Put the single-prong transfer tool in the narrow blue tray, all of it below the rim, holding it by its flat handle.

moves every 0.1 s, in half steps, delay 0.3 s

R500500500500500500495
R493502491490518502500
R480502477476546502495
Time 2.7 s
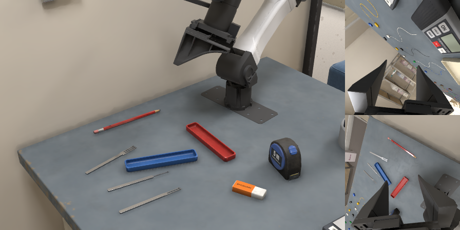C532 R504621501459590482516526595075 L599629365434558452575544450075

R470498450458570502500
R463490417441592501495
R457492391431604498500
R455498375425610497495
R456500369422612496500
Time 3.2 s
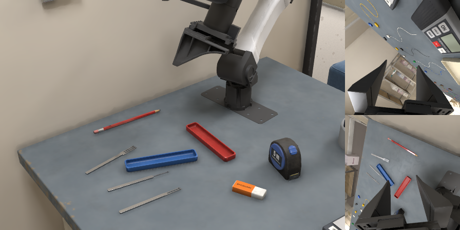C532 R503622496458589481529533590061 L599629365434558452575544450075

R457502367420610494496
R456506369422608494500
R453516376424608491495
R451520380424608491500
R452522382424608489495
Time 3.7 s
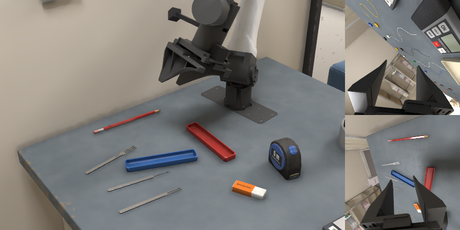C532 R498625479453586480569550552052 L599629365434558452575544450075

R454526384424606489500
R454528388423606488495
R457530389421604488500
R459532391421602486496
R461534393419600484500
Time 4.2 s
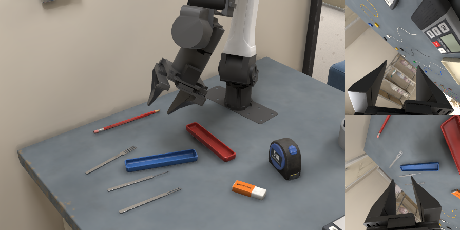C532 R492632462449583480586551494037 L599629365434558452575544450075

R460534397418598482495
R464542408420598480500
R466554426424596477500
R471556440428588479500
R470550448434576482500
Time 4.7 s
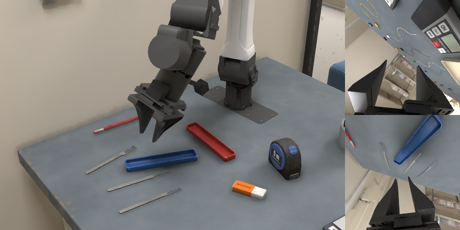C532 R487639449445581478572532439028 L599629365434558452575544450075

R474550465453554487500
R483556484478530491500
R487552494493512493500
hold
R496530501502500498500
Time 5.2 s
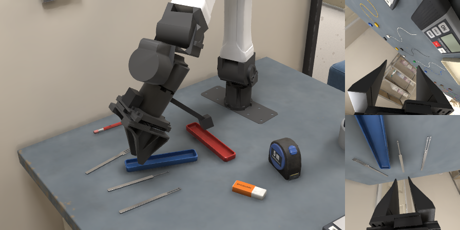C532 R483646442443579476545505411028 L599629365434558452575544450075

hold
hold
R489522496498498500500
R476534486492498503500
R471548484491498505500
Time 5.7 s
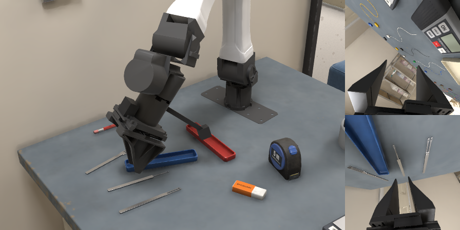C532 R482649442444579476544504410028 L599629365434558452575544450075

R476558491492498503494
R486560500498498500500
R497554507502498498500
R499542506
R501532506
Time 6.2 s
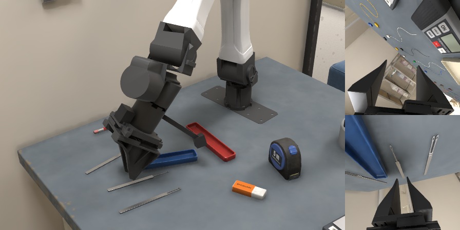C532 R479655441443578474543502410022 L599629365434558452575544450075

hold
hold
R501524506502498498478
hold
R501524506
hold
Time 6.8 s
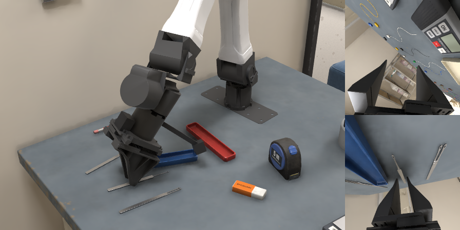C532 R479657441443578474544503410021 L599629365434558452575544450075

R503518508
R506492513505498495500
R508460515
R507430509501498496500
R506408501498498500500
R501406494492498503500
hold
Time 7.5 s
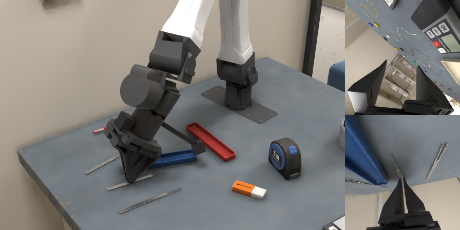C532 R480657442443578475544504410006 L599629365434558452575544450075

hold
hold
R516480524503510495500
R527470542505522495500
R545472572506534497500
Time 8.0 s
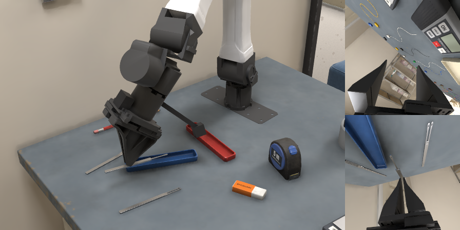C532 R479646441442577473544502410006 L599629365434558452575544450075

R557478594504544499500
R557496582497544505500
R551526567493538505500
R540556552500526502500
R530566538506514499500
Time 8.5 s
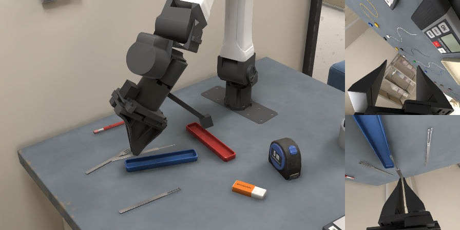C532 R485642448440577479533500406006 L599629365434558452575544450075

R517550522506508499500
hold
hold
hold
R495516495499498506500
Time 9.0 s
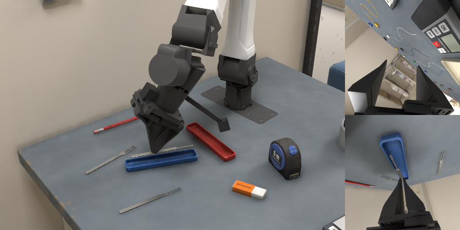C532 R491651456440579488525504403006 L599629365434558452575544450075

R493524493497496509500
R495534495
R498540498501494506500
R500538500505496503500
R500532502
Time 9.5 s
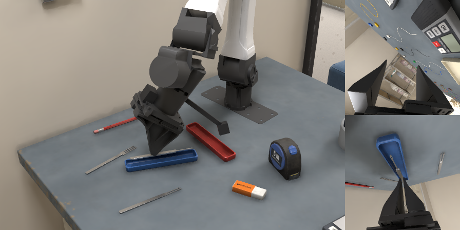C532 R491652456439578487525502403006 L599629365434558452575544450075

R500524502504496501500
hold
hold
hold
R503514506506498501510
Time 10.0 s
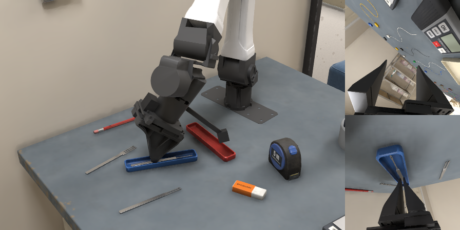C532 R490656456438578486526503403006 L599629365434558452575544450075

R503514506506498501505
hold
hold
R503510506
R502490502502498502500
R500466498500498502500
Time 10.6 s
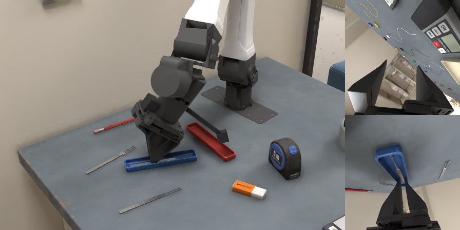C532 R490656456438577486526503403011 L599629365434558452575544450075

R500452500
R505438503502498502500
R521416517506504499500
R539400528510506497534
R546382521502506498500
R546372511494504503500
R535392507492504503500
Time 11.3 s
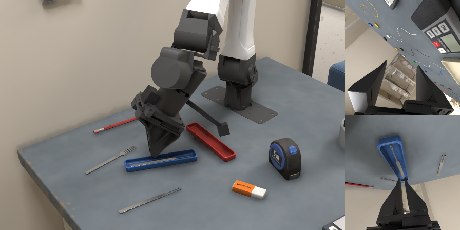C532 R491648456438577486526503404015 L599629365434558452575544450075

hold
R514458510498504502500
hold
hold
hold
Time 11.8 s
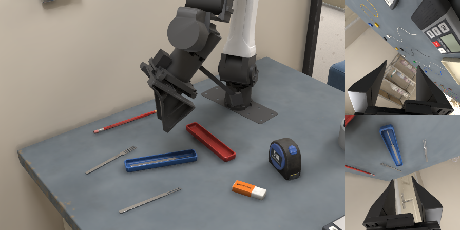C532 R497632455437576482526499403045 L599629365434558452575544450075

R500488502
hold
hold
hold
hold
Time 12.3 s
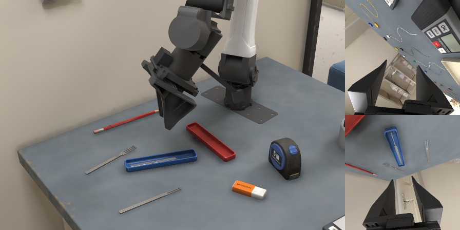C532 R497633457438577484525501403045 L599629365434558452575544450075

hold
hold
hold
hold
hold
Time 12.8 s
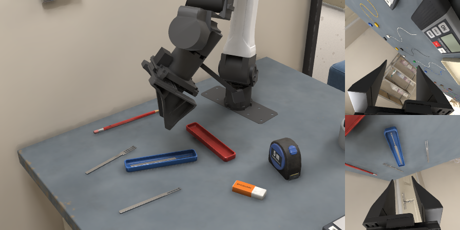C532 R497633457438577484525501403045 L599629365434558452575544450075

done
